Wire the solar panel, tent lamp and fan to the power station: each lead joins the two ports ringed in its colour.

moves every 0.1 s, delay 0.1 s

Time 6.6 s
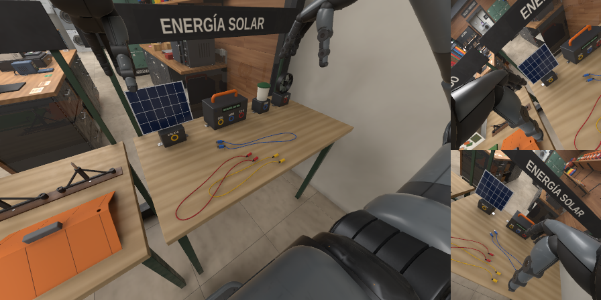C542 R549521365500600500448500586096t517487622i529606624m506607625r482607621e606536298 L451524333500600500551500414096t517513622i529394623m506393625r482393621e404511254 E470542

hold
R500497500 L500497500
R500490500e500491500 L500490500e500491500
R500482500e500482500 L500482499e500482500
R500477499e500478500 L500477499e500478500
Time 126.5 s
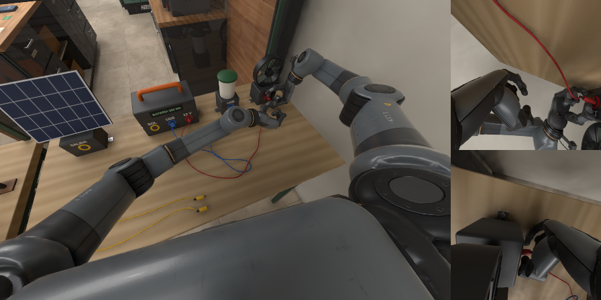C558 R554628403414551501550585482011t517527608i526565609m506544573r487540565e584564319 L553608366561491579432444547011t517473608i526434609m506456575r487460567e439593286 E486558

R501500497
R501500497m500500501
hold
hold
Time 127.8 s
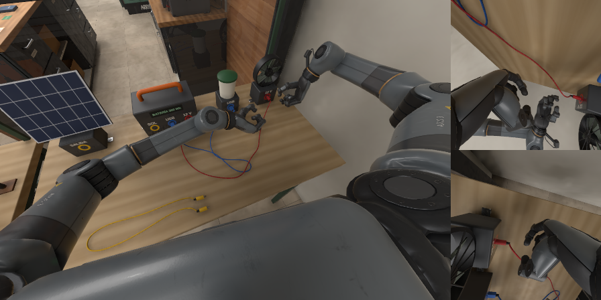C558 R562616390414551499551585489011t517527607i526565609m506544575r487540566e604554306 L531606357569493572443433548011t517473608i526434609m506456575r487460567e415589282 E486558

R478484469510485497500 L457495486505506507500
R476484471510484498500 L457495486504505506500
R477486470510484498500 L458496486504505506500
R478485469510485497500 L459496485505506506500
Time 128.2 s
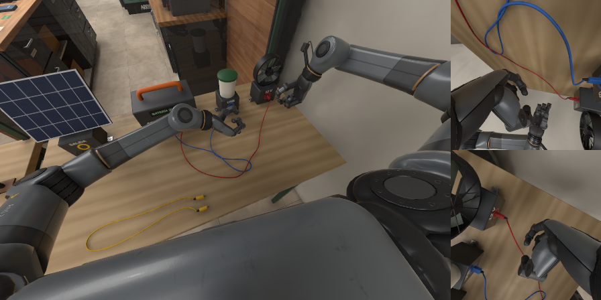C558 R553608376418556488555583514011t517527607i526565609m506544575r487540566e612543297 L512603351575496566454425547011t517473608i526434609m506456575r487460567e400584274 E486558

R478485469510485497500 L459495485505506506500
R478485470510484497500 L458495486504505506500
R478485470510485497500 L458495486504505506500
R477485470510485498500 L458495486505506506500
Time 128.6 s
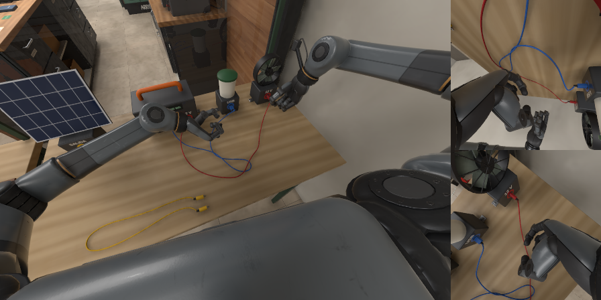C558 R544602362425562479552576539011t517527607i526565609m506544575r487540566e615536289 L494601344581499559466418546011t517473608i526434609m506456575r487460567e388580263 E486558

R479486471510485498500 L462496487504505506500
R480487473509486498500 L466496489503504505500
R484490479507489498500 L474497491503504504500
R489493485505493499500 L481498494502503503500
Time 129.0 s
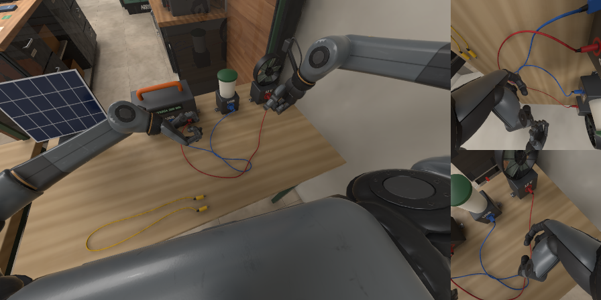C558 R535596349432569474544566561011t517527607i526565609m506544575r487540566e617530283 L478600338585503553476413543011t517473608i526434609m506456575r487460567e381574252 E486558

R495496493502496499500 L490499498
hold
R500500500
hold
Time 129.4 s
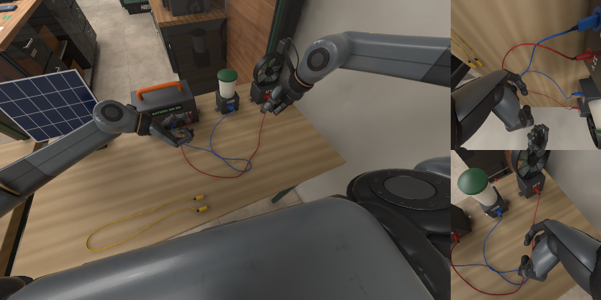C558 R532594345436571472540563566011t517527607i526565609m506544575r487540566e617529282 L472599336586504551480411542011t517473608i526434609m506456575r487460567e379572249 E486558

hold
hold
B500500504
B500500514
B500500530
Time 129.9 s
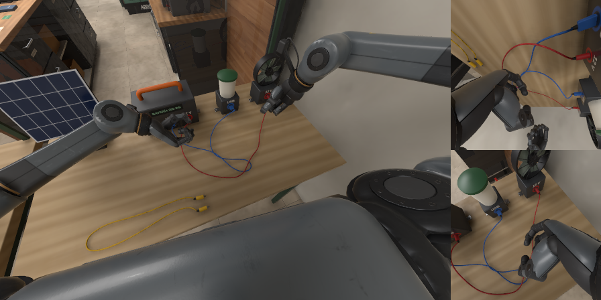C558 R532594345435571472540563566011t517527607i526565609m506544575r487540566e617529282 L473599336586504551480411542011t517473608i526434609m506456575r487460567e379572249 E486558

R498500500 L498500499 B500500546
B500500557
B500500565
R499500500 B500500570
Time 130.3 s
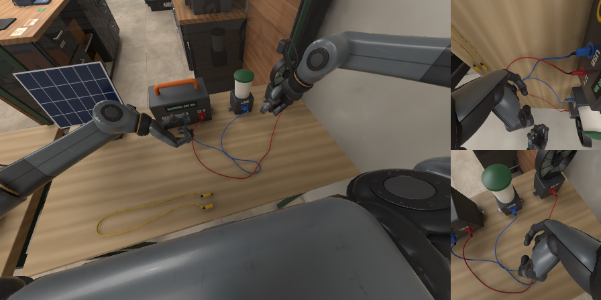C558 R532594345435571472540563566011t517527607i526565609m506544575r487540566e615529285 L472599336586504551480411542011t517473608i526434609m506456575r487460567e378572245 E486558

B500500572
B500500570
B500500566
B500500557
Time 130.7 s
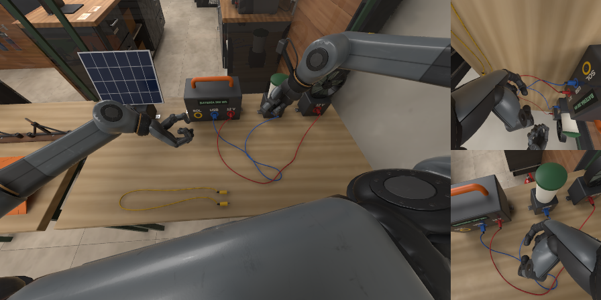C558 R531594345435571472540563566011t517527607i526565609m506544575r487540566e616529282 L472599336586504551480411542011t517473608i526434609m506456575r487460567e378572248 E486558

B500500547
B500500533
B500500518
R502500500
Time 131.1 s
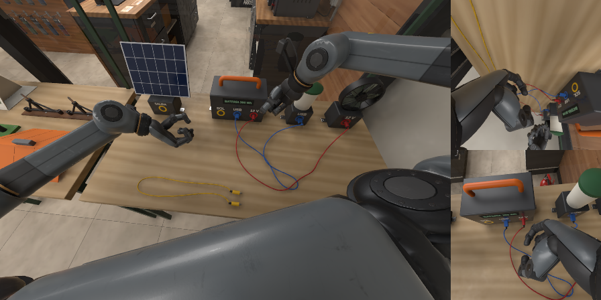C558 R531594345436571472540563566011t517527607i526565609m506544575r487540566e617529282 L472599336586504551480411542011t517473608i526434609m506456575r487460567e379572248 E486558

L502500500
hold
hold
hold
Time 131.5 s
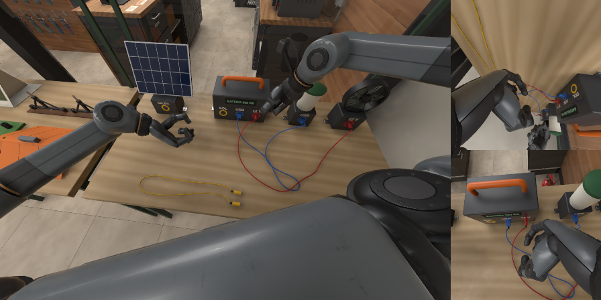C558 R532594345435571472540563566011t517527607i526565609m506544575r487540566e616529282 L473599336586504551480411542011t517473608i526434609m506456575r487460567e378572248 E486558

hold
R498500495499505499500 L497499499501501501500
R497500489499511498500 L494499498502502502500
R495500485498515496500 L492499497502503503500
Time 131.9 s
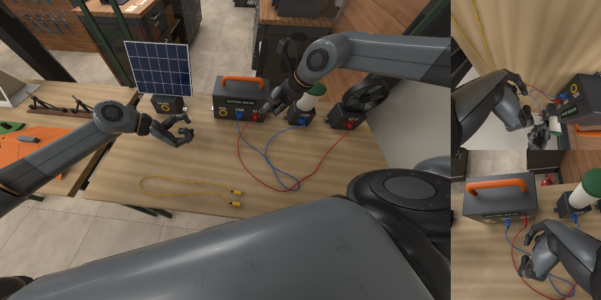C558 R531594344435571473543563564011t517527607i526565609m506544575r487540566e617529281 L472599336586505551480411541011t517473608i526434609m506456575r487460567e378572248 E486558

R493500483498517496500 L491498496502503504500
R492500483498518496500 L489498496503503504500
R493501483497518496500 L488499496503504504500
R493501483497518496500 L487499496503504505500
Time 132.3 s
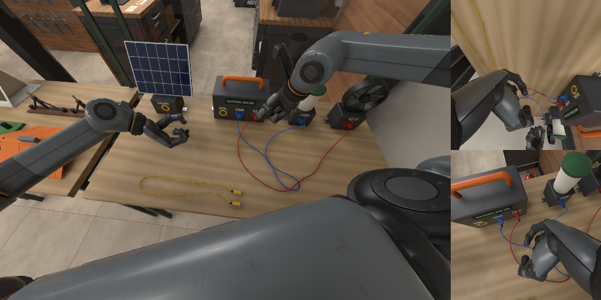C558 R529594338434574488561562550011t517527607i526565609m506544575r487540566e616528281 L468599334588507547487409539011t517473608i526434609m506456575r487460567e377570246 E486558

R493501483497518496500 L487498496503504505500
R493502483497518495500 L488498496503504505500
R493502483497518495500 L489498496503504504500
R492502483497519496500 L490498497503503504500
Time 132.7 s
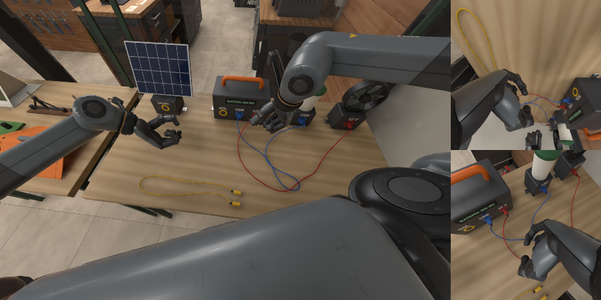C558 R526595331438579502576559529011t517527607i526565609m506544575r487540566e615530287 L463598332590512542496406535011t517473608i526434609m506456575r487460567e376566244 E486558

R492502484497519496500 L490499497503503504500
R492503484497518496500 L492499497502503503500
R492503484497518496500 L493499498501502502500
R492504485497518496500 L494499499501501502500
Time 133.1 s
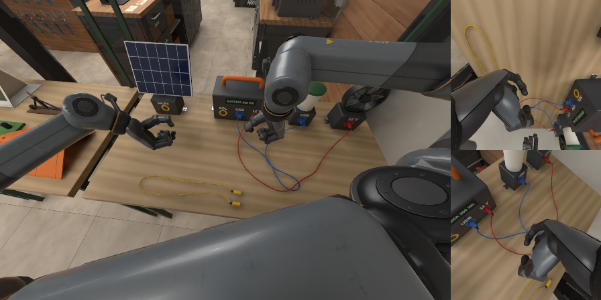C558 R523596324446583515584554504011t517527607i526565609m506544575r487540566e610536297 L459598331591515538503405531011t517473608i526434609m506456575r487460567e375564242 E486558

R493504485497518496500 L495500499501501502500
R493504485497519496500 L498500499501501501500
R492504485497519496500e478510523
R492506486497518496500e477508521
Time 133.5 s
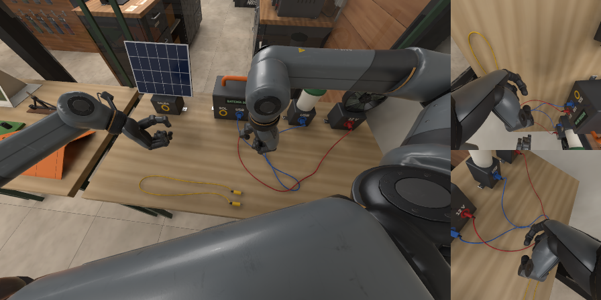C558 R520598317459587527585547475011t517527607i526565609m506544575r487540566e600543310 L457598330591517537506405529011t517473608i526434609m506456575r487460567e374563241 E486558

R492506487497518495500e478510520
R492506487497518496500
R492506487497518496500e479505515
R492506488497518496500e480500514
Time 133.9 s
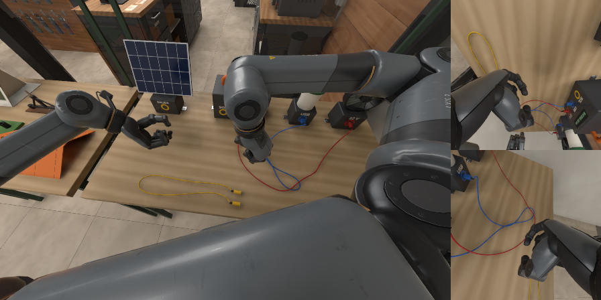C558 R517599312472590532579541454011t517527607i526565609m506544575r487540566e592545317 L457597330591517537506405529011t517473608i526434609m506456575r487460567e374562241 E486558

R492508488497519496500e481503512 L500500499
R493509488497519496500
R493508489497518496500
R493508490497518496500
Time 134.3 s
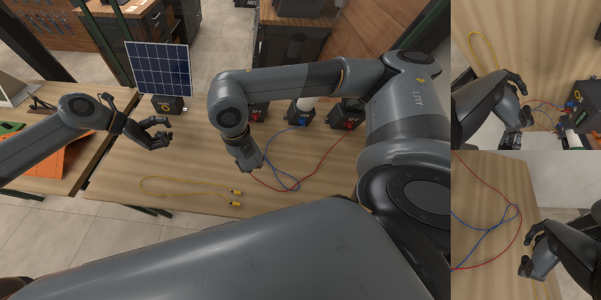C558 R514604307488593534565534432011t517527607i526565609m506544575r487540566e584548322 L457598330591517537506405529011t517473608i526434609m506456575r487460567e374563241 E486558

R493509489497518496500
R492509490497518496500
R492509491497518496500
R493510491497518496500
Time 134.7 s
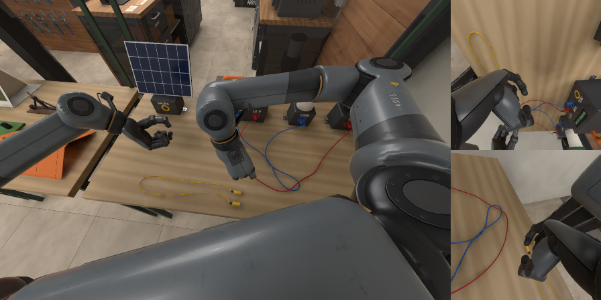C558 R512608303503595532546527415011t517527607i526565609m506544575r487540566e578553324 L457598330591517537506405529011t517473608i526434609m506456575r487460567e374563241 E486558

R493511491497518496500
R493511492497518496500
R493511492498518496500
R493511492498518496500
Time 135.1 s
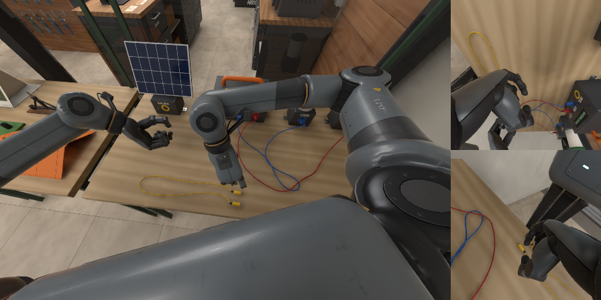C558 R509613298518595525522521405011t517527607i526565609m506544575r487540566e574558325 L457598330591517537506405529011t517473608i526434609m506456575r487460567e374563241 E486558

R493512492497518496500
R493512493497518496500
R494512494497518496500
R494512493497518496500
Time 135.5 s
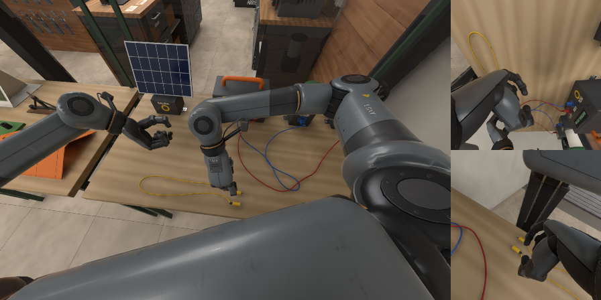C558 R506618295531594515496517402011t517527607i526565609m506544575r487540566e573562325 L457598330591517537506405529011t517473608i526434609m506456575r487460567e374563241 E486558

R494513493498518496500
R494512494498517497500
R494511495498516497500
R496509495498513497500
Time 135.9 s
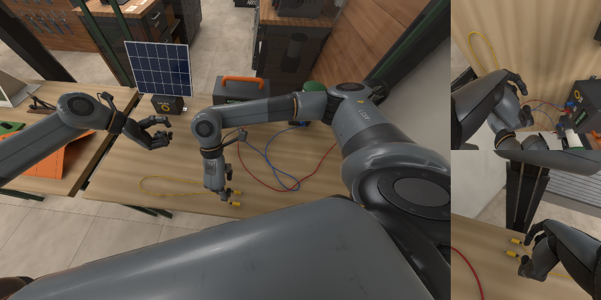C558 R504623291539592503471515405011t517527607i526565609m506544575r487540566e573566323 L457598330591517537506405529011t517473608i526434609m506456575r487460567e374563241 E486558

R497507496498510498500
hold
hold
hold
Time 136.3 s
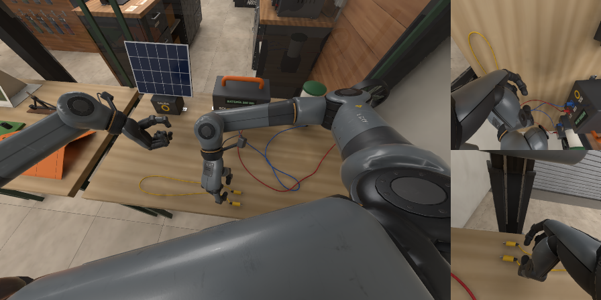C558 R502626290542591494458514410011t517527607i526565609m506544575r487540566e574569322 L457598330591517537506405529011t517473608i526434609m506456575r487460567e374563241 E486558

hold
hold
R501500500 L501501500
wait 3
R510508503500504500500
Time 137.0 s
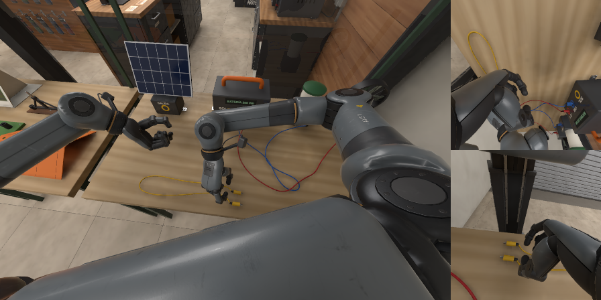C558 R503626290542591495458514410011t517527607i526565609m506544575r487540566e574569322 L457598330591517537506405529011t517473608i526434609m506456575r487460567e374563241 E486558

R520516507501508500500
R521520506501507500500
R515519504500505500500
R508515502
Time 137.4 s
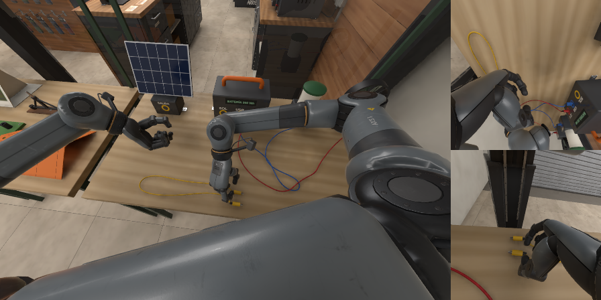C558 R509633292541591492450515415011t517527607i526565609m506544575r487540566e583569318 L457598330591517537506405529011t517473608i526434609m506456575r487460567e374563241 E486558

R502511501
R500509500
R500508500
R501505500
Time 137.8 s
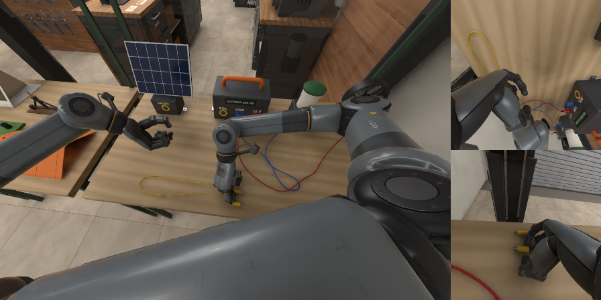C558 R511637292541591491449515415011t517527607i526565609m506544575r487540566e584571318 L457598330591517537506405529011t517473608i526434609m506456575r487460567e375563241 E486558

hold
L500500500
Ri500501502
Rt500502500i500499501
R501501500501497500500t500505500i499497501
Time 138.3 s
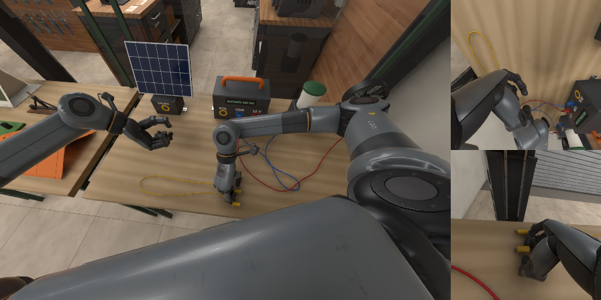C558 R511638292541591491449514415010t517527607i526565608m506544575r487540566e584571318 L457598330591517537506405529011t517473608i526434609m506456575r487460567e374563241 E486558

R501501499501495500500
Ri499496501
Ri499496501
R501501500500499499500t500501500
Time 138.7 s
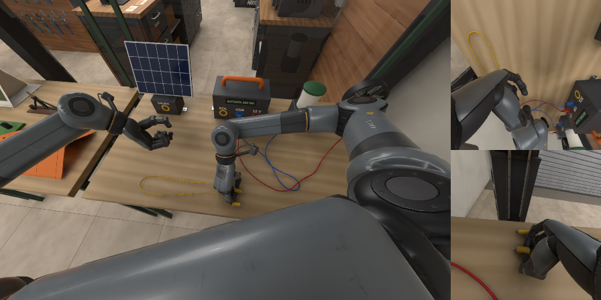C558 R511638292541591493453514413004t517532607i525561608m506544575r487540566e583571318 L457598330591517537506405529011t517473608i526434609m506456575r487460567e374563241 E486558

Rt500502500i499496500
Rt500500501i500500501
Rt501501499i500498499m500500499
Rt501503499i500496499m500500497r500500497
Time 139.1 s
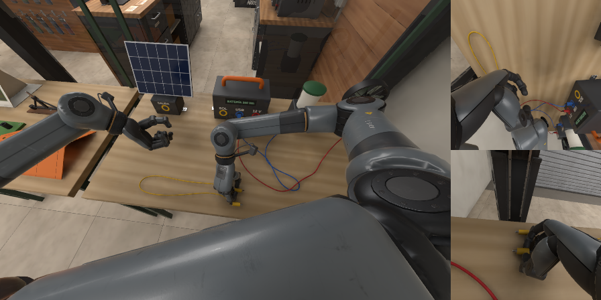C558 R511638291542590493453515413002t517533608i525558609m506544575r487540566e582571318 L457598330591517537506405529011t517473608i526434609m506456575r487460567e374563241 E486558

hold
R500497501m500500497r500500497
R500494501m500500497r500500497
R500489500m500500497r500500497
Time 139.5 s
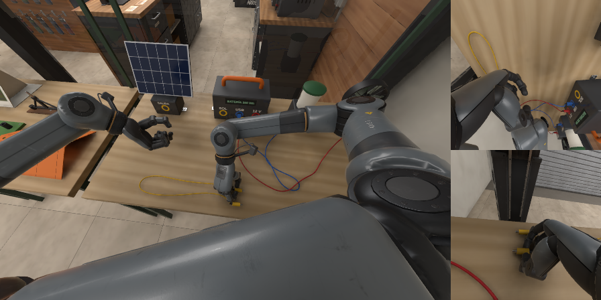C558 R511638292542590493453515413001t517533607i525557609m506544572r487540564e582571318 L457598330591517537506405529011t517473608i526434609m506456575r487460567e374563241 E486558

R500484499i500498499m500500497
R500478499r500501498
R501474500r500501500
R501475500
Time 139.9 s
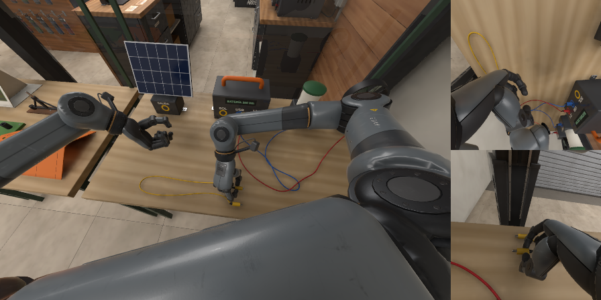C558 R511631291542591493453515413001t517533608i525557609m506544569r487540561e583568319 L457598330591517537506405529011t517473608i526434609m506456575r487460567e374563241 E486558

R500479499
R500487500
hold
hold
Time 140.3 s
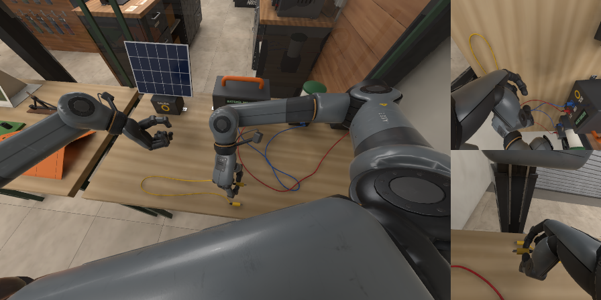C558 R511622292542591493453515413001t517533608i525557609m506544568r487541561e584564319 L457598330591517537506405529011t517473608i526434609m506456575r487460567e374563241 E486558

hold
hold
R491498504502496502500i500497499m500500501 L496498501499498498500
R482496508505492505500t501506497i500495497m500500499 L492496503498496495500
R475494511507489507500t501508496i499493496m500500498r500501498 L488496505497494493500
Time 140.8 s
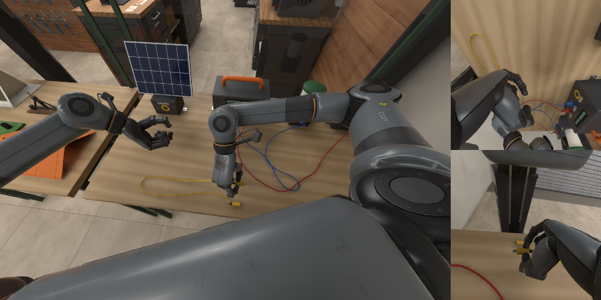C558 R510622292541591495455515412001t517533608i525557609m506544568r487541561e582564320 L456598330591516538504405530011t517473608i526434609m506456575r487460567e374563240 E486558

R471494513508487508500m500500497 L486495506497492492500
R470494514509485508500t501508497i499493497m500500497r500501497 L486494506497491491500
R471495514509485508500t502509496i500492496 L487494506496491491500
R471495515508486508500t502511496i499491495m500501498r500500498 L486494507496492491500
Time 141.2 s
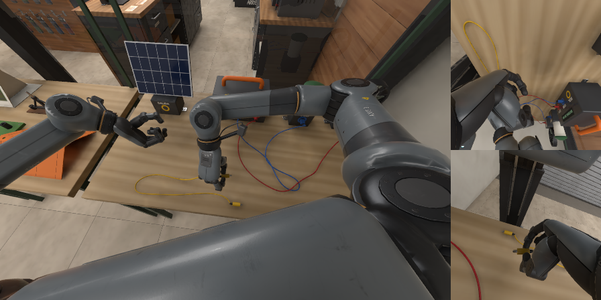C558 R498619299530595513471522407000t517534607i525556608m506544566r487542559e572563325 L451595333588507547490407534011t517473608i526434609m506456575r487460567e374563236 E486558

R471496516508486508500t503512495i499489494 L486495508496492491500
R471496517509486508500t503514494i499488493 L487496509496491491500
R471497518509486509500t503513494i499489493m500500499r500501499 L487496509496491491500
R471498519509486509500t503511495i499490494 L487496510496491491500
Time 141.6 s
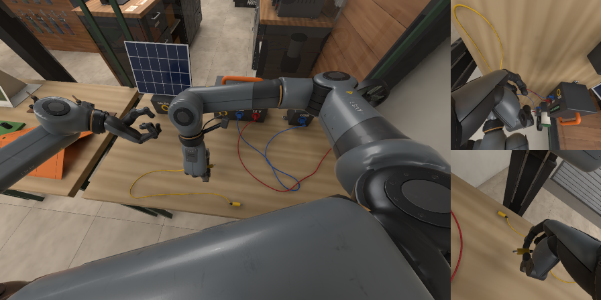C558 R484618306514595529488531406000t516534607i525556608m506545564r487542557e561561328 L444593337581499558472412538011t517473608i526434609m506456575r487460567e374565233 E486558

R472499520509486508500t503509496i499492495 L487496511497491491500
R472501522508486508500t503508496i499492496 L487498511497491491500
R472502523508485508500t503507497i500493496 L487498512496491491500
R472502524509485508500t503508496 L487499514496491491500
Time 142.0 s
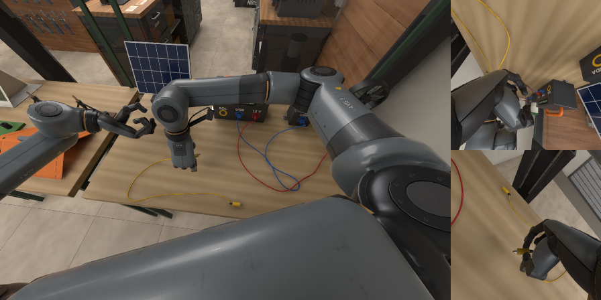C558 R469618317492590543506543410000t516534607i525556609m506545563r486543556e551559329 L437591343571492570453420537011t517473608i526434609m506456575r487460567e375568232 E486558

R472503525509486509500t503510495i499491494 L488500514496491491500
R473504526509486509500t503512494i499489493 L488500515496491491500
R473505528509486508500t503514493i499488492 L488500516496491491500
R473507529509486508500t504515492i499486491 L488501516497492491500
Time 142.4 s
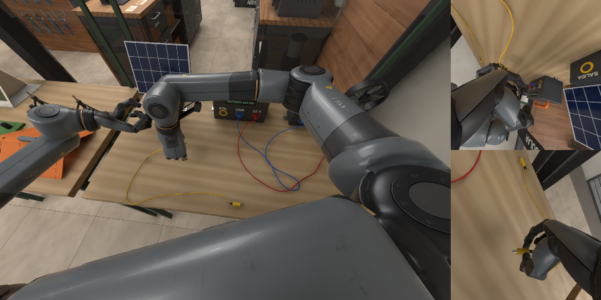C558 R457619327473583549517554418000t517534607i525556608m506545563r486543556e547559329 L432591349561488578440428535011t517473608i526434609m506456575r487460567e375571233 E486558

R473508530509486509500t504517491i499485490 L487502517497491491500
R473509531508486509500 L488503518496491490500
R474509532508486508500 L489502519496491491500
R474510533509486508500 L489502520496491491500
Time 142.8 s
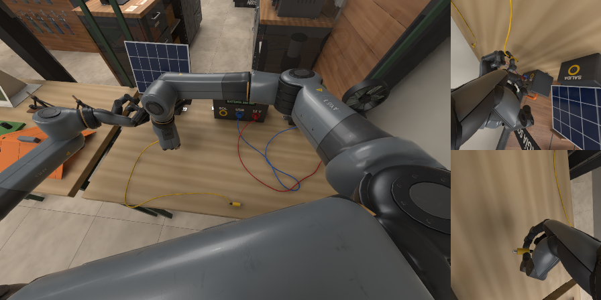C558 R445622341453572551526566430000t516535607i525556608m506545563r486543556e542560328 L426591356548485586426440531011t517473608i526434609m506456575r487460567e377576235 E486558

R474510533509486509500 L489503519496492491500
R475511533508486508500 L489503517497492492500
R477510531508488507500 L491503514497493494500
R481508525507490506500 L493502511498494495500
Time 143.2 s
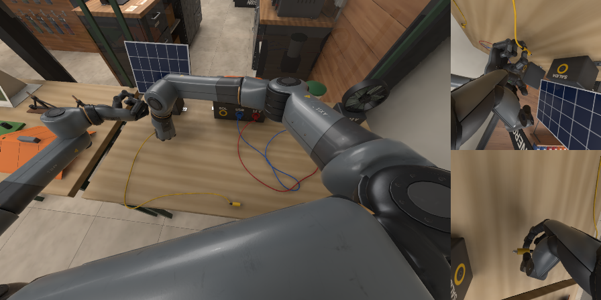C558 R432626355434560546532577445000t516535607i525556608m506545563r486543556e535565326 L421592365535484592416452524011t517473608i526434609m506456575r487460567e380580239 E486558

R487506517505493505500 L496501508499496496500
R494503509 L498500505499498498500
Rt505515492i499486491
R500500500500500501500t504510495i499490494 L500500499
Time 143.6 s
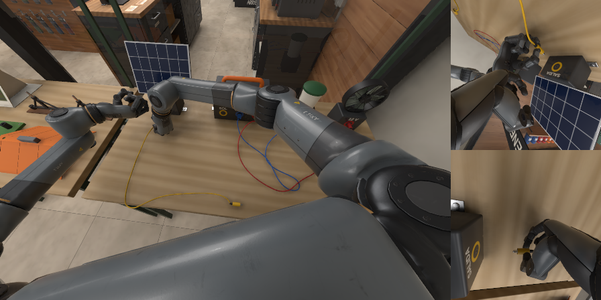C558 R426629363426552543532583455000t516535607i525556608m506545563r486543556e530568324 L418593369528485595412458520011t517473608i526434609m506456575r487460567e381582241 E486558

Rt504507497i500493496
R500500500500500500500
hold
hold
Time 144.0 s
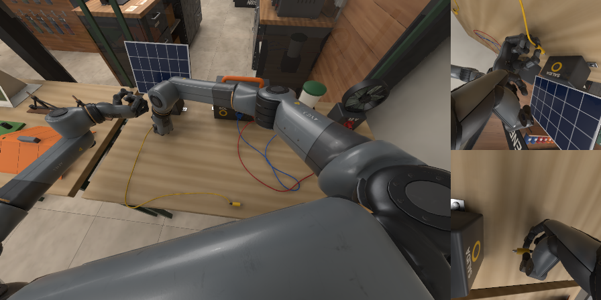C558 R425629363425551543531583455000t517534607i525556608m506545563r486543556e530568324 L418593369528485595412458520011t517473608i526434609m506456575r487460567e381582241 E486558

R502499514
R504498527
R505499530
R504500525500499500500
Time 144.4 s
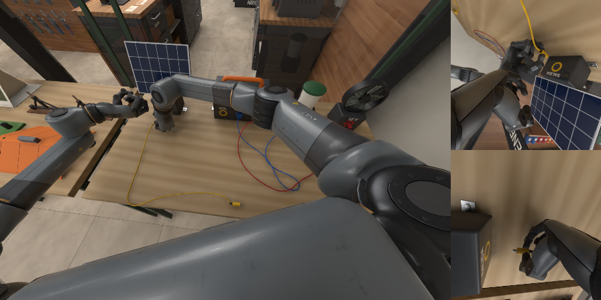C558 R426628369425551543531583455000t517534607i525556609m506545563r486543556e529568323 L418593369528485595412458520011t517473608i526434609m506456575r487460567e381582241 E486558

R503499520
R502500512
R501500506
hold
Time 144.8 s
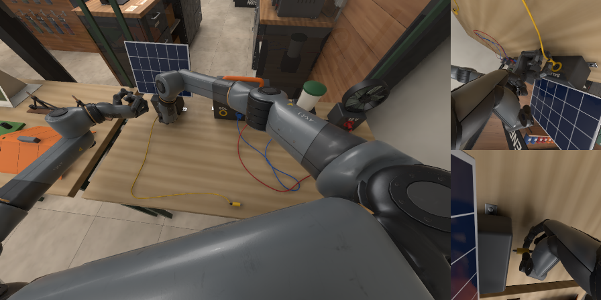C558 R428628378425551542532583455000t517534607i525556609m506545563r486543556e525567322 L418593369528485595412458520011t517473608i526434609m506456575r487460567e381582241 E486558

hold
hold
R501499500
R502499500
R502499502
